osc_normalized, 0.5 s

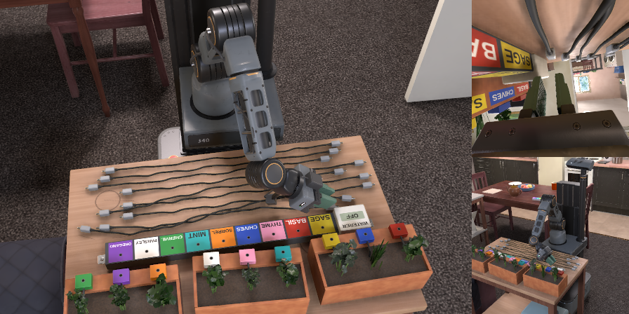R 522 232 819, 6 82 -57, -100 7 -1, 18. Base. Camera 1196 -68 1886, -61 7 -79, 11 99 0

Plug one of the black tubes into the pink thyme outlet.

[-0.057, 0.028, -0.141, 0.122, -0.014, -0.013, 0.49, 0.000, 0.000, 0.000]
